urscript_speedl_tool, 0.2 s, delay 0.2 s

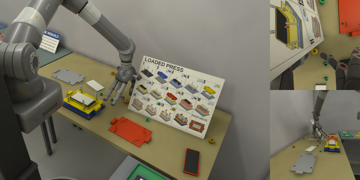R 4 738 978, 5 99 -9, -71 -2 -70, 38, tips 0 -34 176, 30 121 160, 0 28 178, -30 124 158. Base. Camera 794, 4 58 81, 100 -7 0

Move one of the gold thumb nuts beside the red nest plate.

speedl(in_tool([-0.002, -0.001, 0.016, 0.00, 0.00, 0.00]), a=5)
rq_move(192)
set_thumb([0.000, 0.000, 0.000])
set_index([0.000, 0.000, 0.000])
set_middle([0.000, 0.000, 0.000])
set_ring([0.000, 0.000, 0.000])
set_base([0.000, 0.000, 0.00])
